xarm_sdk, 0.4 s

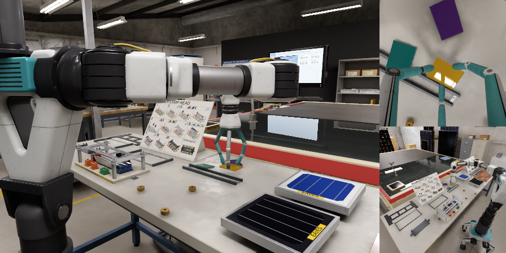R 569 -356 40, 0 0 -100, -41 -91 0, 51, tips 0 -29 198, 29 15 199, -30 15 199. Base. Camera -424 -527 374, 93 32 -18, 32 -95 -2
arm.set_servo_cartesian([569.0, -356.4, 39.9, -179.9, -0.1, -24.0])
arm.set_gripper_position(247)
arm.move_thumb(0.0, -29.3, 198.4)
arm.move_index(29.1, 14.6, 198.7)
arm.move_middle(-30.2, 14.5, 198.9)
base.move(0.0, 0.0, 0.0)

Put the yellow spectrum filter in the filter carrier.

arm.set_servo_cartesian([541.0, -245.9, 85.9, -180.3, 0.2, -24.5])
arm.set_gripper_position(175)
arm.move_thumb(0.0, -27.2, 198.1)
arm.move_index(20.3, 11.8, 196.7)
arm.move_middle(-21.0, 11.4, 197.1)
base.move(0.1, 0.0, 0.0)
